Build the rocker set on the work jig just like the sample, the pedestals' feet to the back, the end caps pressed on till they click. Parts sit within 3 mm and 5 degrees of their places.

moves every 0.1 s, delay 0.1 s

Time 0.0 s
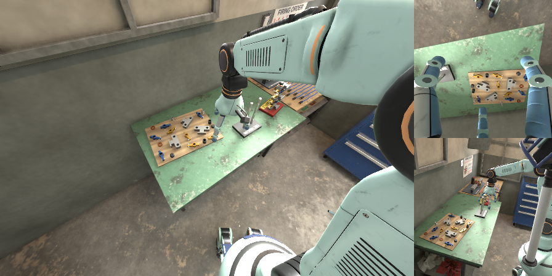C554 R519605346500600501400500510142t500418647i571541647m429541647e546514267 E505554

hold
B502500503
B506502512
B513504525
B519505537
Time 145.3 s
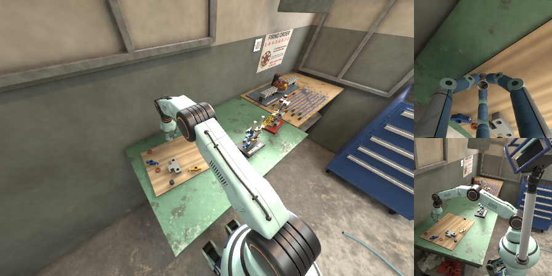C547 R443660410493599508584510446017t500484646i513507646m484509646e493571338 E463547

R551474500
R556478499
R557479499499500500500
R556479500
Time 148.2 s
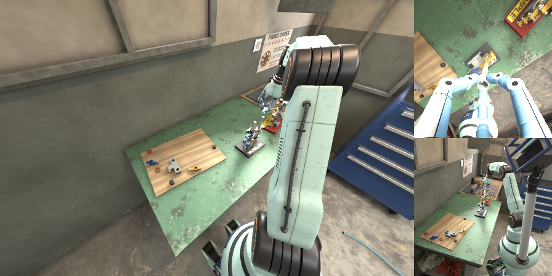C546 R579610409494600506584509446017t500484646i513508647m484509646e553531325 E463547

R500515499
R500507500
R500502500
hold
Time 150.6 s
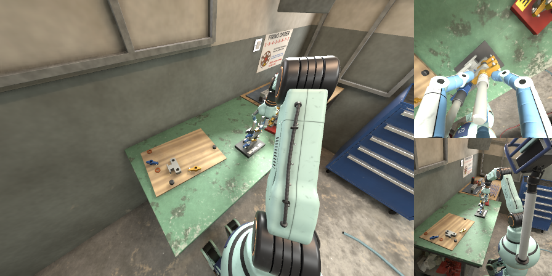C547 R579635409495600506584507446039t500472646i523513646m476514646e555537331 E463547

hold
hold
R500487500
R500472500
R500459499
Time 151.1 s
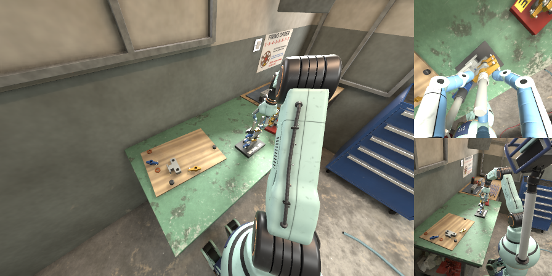C547 R579631409495600506584507446039t500473646i524514646m476514646e554536330 E463547

R497450498500499500500
R488447493500494500500
R477451486499488500500
R465463479499483500500
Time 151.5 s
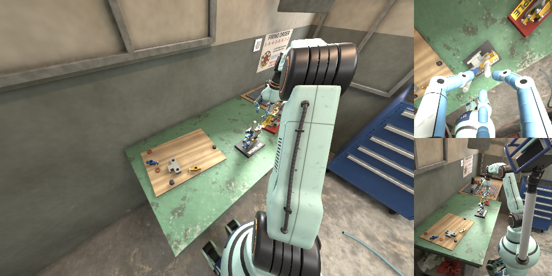C547 R575610407495600506587507452039t500473646i524514646m476514646e552529324 E463547

R456475474499478500500
R451486470499475499500
R449495469499474499500
R449499470499475500500
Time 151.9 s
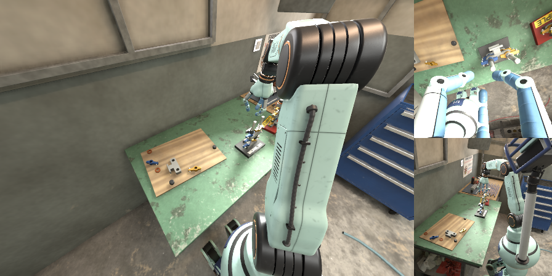C547 R556600395495600504598505483039t500473646i524514646m476514646e543520311 E463547

R449501469499475500500
R449502469499474500500
R448504469499473500500
R449510470499471500500
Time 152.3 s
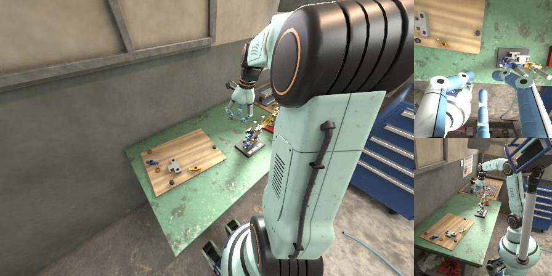C547 R533600382496600501597504522039t500473646i524514646m476514646e535515298 E463547

R451516471499470499500
R454525473499470499500
R457532475500469500500
R462540477500468500500
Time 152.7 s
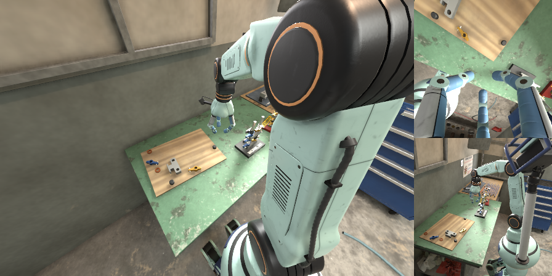C547 R510611368498600499574502567039t500473646i524514646m476514646e530513291 E463547

R467546479500469500500
R471550482500470501500
R475551485500471501500
R476552486501471500500
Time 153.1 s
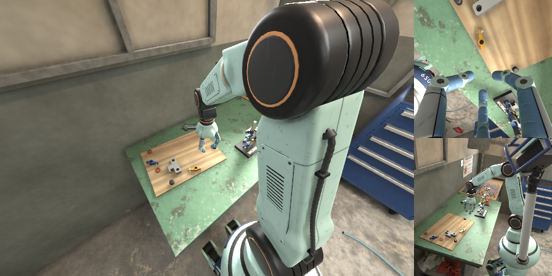C547 R498629360499600499541501591039t500473646i524514646m476514646e527515295 E463547

R475552485501471500500
R476551485501472501500
R479547487501474501500
R483537490501479501500
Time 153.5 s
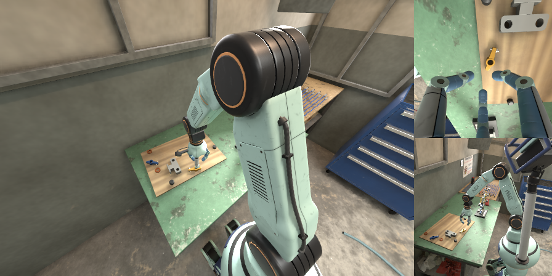C547 R487652354500600500498500600039t500473646i524514646m476514646e518521305 E463547

R488525493501486500500
R494512496500493500500
hold
R501500500
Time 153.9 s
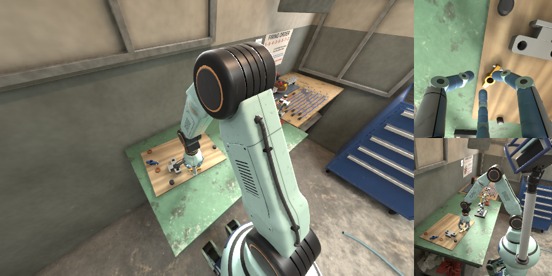C547 R483661351501600500480500598039t500473646i524514646m476514646e511527311 E463547

hold
R500500500t500509500i509505500m491505500
Rt500511500i512507502m488507502
Rt500519493i512507502m488507502
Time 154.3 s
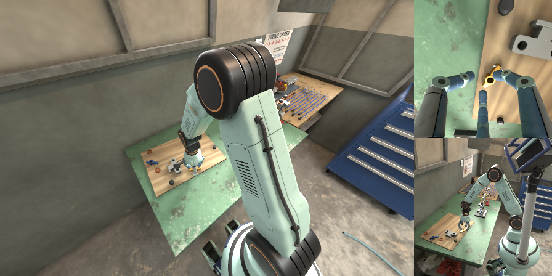C547 R483661351500600500480500598041t500477646i527516647m473515646e511527311 E463547

Rt500522487i512507501m488507501
Rt500521487i510506500m489506500
Rt500519485i509505499m490506499
Rt500515487i509505499m491505499
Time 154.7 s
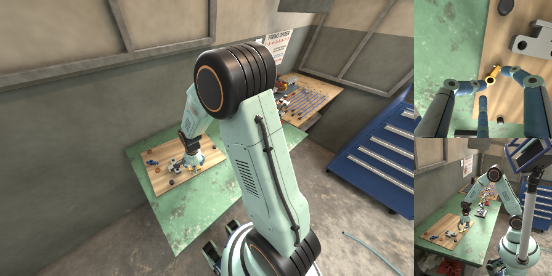C547 R483661351500600500481500598048t500502634i541524648m459524648e511527311 E463547

Rt500514488m494504499
Rt500512489i504502499
Rt500511486
Rt500510488
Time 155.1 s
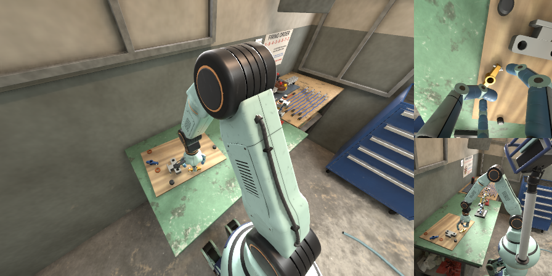C547 R483661351500600500481500598072t500521617i548528647m452528647e511527311 E463547

Rt500506491
Rt500503494
R500502500
R500511500t500500497
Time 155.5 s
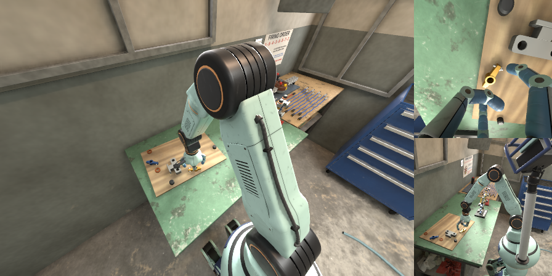C547 R483662351500600500481500598076t500527607i548528647m452528647e511527311 E463547

R501520500500500501500t500500497
R501523501t500500496
R501519501t500500496
R500511500t500500496
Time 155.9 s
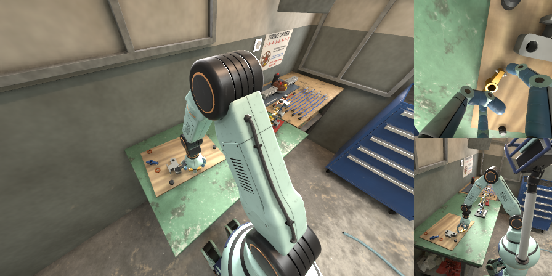C547 R483669352500600500481500598076t500527603i548528647m452528647e509531315 E463547

Rt500500497
hold
R500500500t500501500
Ri491495500m509494500
Rt500501501i488493500m512493500
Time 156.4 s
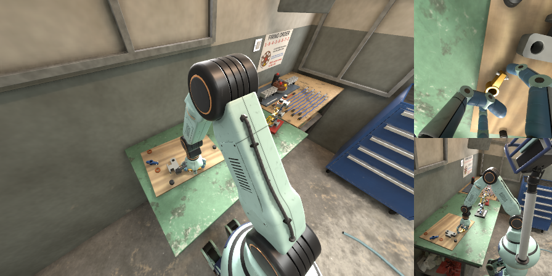C547 R483671352500600500481500598077t500528600i548528647m452528647e507532317 E463547

Rt500500502i488493500m512493500
Rt500500502i489494499m511494499
Ri487495499m513494499
Rm513496499
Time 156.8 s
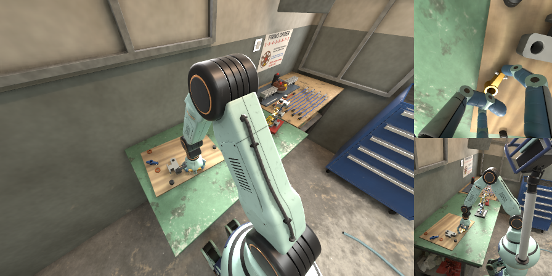C547 R483671352499600500481500598066t500528602i542522647m458522647e507532317 E463547

hold
Rm512499499
hold
hold
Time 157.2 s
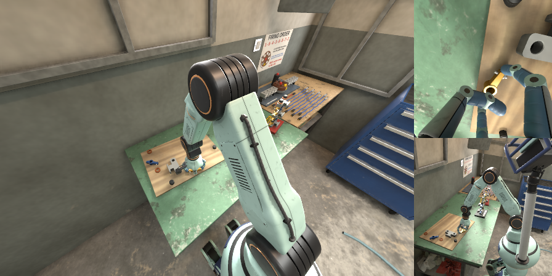C547 R483671352499600500481500598065t500528602i542521647m458520647e507532317 E463547

R500487500
R502473501500502500500
R512466509500511500500
R523464520500521500500
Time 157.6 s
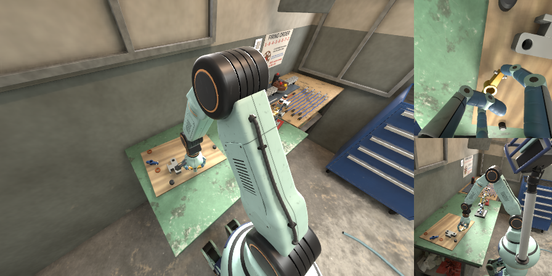C546 R486662353499600500488499599065t500528602i542520647m458521647e512527312 E463547

R532466529500530500500
R538469533500535499500
R540471534499537499500
R540471535500537499500
